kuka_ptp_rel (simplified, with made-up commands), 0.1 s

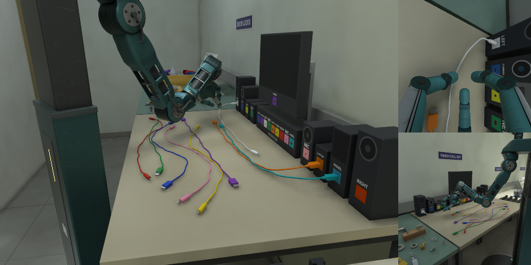R joints -8 22 107 41 -106 59, 576 157 926, 67 22 -71, 57 -76 30, 26, tips 0 -21 152, 19 11 153, -19 11 152. Torso joints 645. Base. Camera -306 -849 1210, 58 75 -30, 79 -62 -3

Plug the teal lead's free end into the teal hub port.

PTP_REL {A1 1.23, A2 -0.82, A3 1.22, A4 1.00, A5 -1.00, A6 -1.53}
GRIP(26.9)
